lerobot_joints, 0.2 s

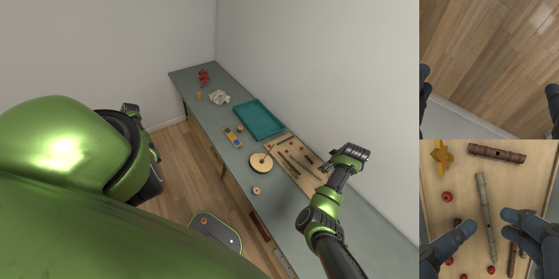R joints 10 31 74 -8 -68 -167, 697 -337 123, -4 1 -100, -92 38 4, 26, tips 0 -23 146, 12 21 147, -12 21 147. L joints 62 32 62 -37 -111 -71, 284 730 73, 0 0 -100, -100 0 0, 126, tips 0 75 145, 12 -74 147, -12 -74 147. Torso joints 662. Base. Camera 96 40 856, 48 30 -83, 53 -85 0
{"right_j1.pos": 9.6, "right_j2.pos": 30.8, "right_j3.pos": 73.8, "right_j4.pos": -8.3, "right_j5.pos": -67.7, "right_j6.pos": -166.7, "right_grip.pos": 21, "right_thumb_x.pos": 0.0, "right_thumb_y.pos": -22.6, "right_thumb_z.pos": 145.7, "right_index_x.pos": 11.5, "right_index_y.pos": 20.9, "right_index_z.pos": 146.5, "right_middle_x.pos": -11.5, "right_middle_y.pos": 20.9, "right_middle_z.pos": 146.5, "left_j1.pos": 61.9, "left_j2.pos": 32.3, "left_j3.pos": 62.5, "left_j4.pos": -37.5, "left_j5.pos": -111.5, "left_j6.pos": -70.8, "left_grip.pos": 100, "left_thumb_x.pos": 0.0, "left_thumb_y.pos": 75.2, "left_thumb_z.pos": 145.4, "left_index_x.pos": 11.5, "left_index_y.pos": -74.1, "left_index_z.pos": 146.5, "left_middle_x.pos": -11.5, "left_middle_y.pos": -74.1, "left_middle_z.pos": 146.5, "t1.pos": 662.1, "forward.pos": 0.0, "left.pos": 0.0, "turn_left.pos": 0.0}

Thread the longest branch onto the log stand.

{"right_j1.pos": 9.5, "right_j2.pos": 31.4, "right_j3.pos": 71.7, "right_j4.pos": -8.0, "right_j5.pos": -66.0, "right_j6.pos": -166.9, "right_grip.pos": 21, "right_thumb_x.pos": 0.0, "right_thumb_y.pos": -21.7, "right_thumb_z.pos": 145.0, "right_index_x.pos": 11.5, "right_index_y.pos": 21.3, "right_index_z.pos": 146.6, "right_middle_x.pos": -11.5, "right_middle_y.pos": 21.3, "right_middle_z.pos": 146.6, "left_j1.pos": 61.9, "left_j2.pos": 32.3, "left_j3.pos": 62.5, "left_j4.pos": -37.5, "left_j5.pos": -111.4, "left_j6.pos": -70.8, "left_grip.pos": 100, "left_thumb_x.pos": 0.0, "left_thumb_y.pos": 75.2, "left_thumb_z.pos": 145.4, "left_index_x.pos": 11.5, "left_index_y.pos": -74.1, "left_index_z.pos": 146.5, "left_middle_x.pos": -11.5, "left_middle_y.pos": -74.1, "left_middle_z.pos": 146.5, "t1.pos": 662.1, "forward.pos": 0.1, "left.pos": 0.0, "turn_left.pos": 0.0}
